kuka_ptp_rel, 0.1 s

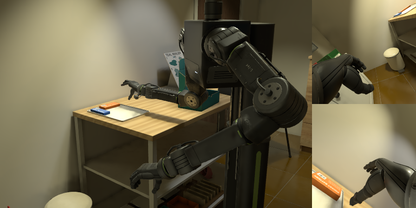R joints -13 12 49 91 -65 -5 84, 343 -670 903, 49 -64 -59, 35 -48 81, 80, tips 13 -7 104, 18 86 105, 3 85 105, -10 86 102, -24 85 87. L joints -26 73 -25 114 -50 2 107, 340 268 817, 16 -28 -95, -81 51 -29, 44, tips 13 -11 105, 18 -68 105, 3 -68 106, -10 -68 102, -23 -69 92. Torso joints 781. Base. Camera 436 1153 1339, -14 -95 -27, -99 15 -1

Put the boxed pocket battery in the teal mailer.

R: PTP_REL {A1 6.40, A2 2.46, A3 -2.69, A4 -5.12, A5 7.34, A6 -6.69, A7 -11.02}
R: GRIP(80.1)
L: PTP_REL {A1 -0.01, A2 -0.05, A3 0.01, A4 -0.04, A5 -0.02, A6 0.02, A7 -0.03}
L: GRIP(44.1)
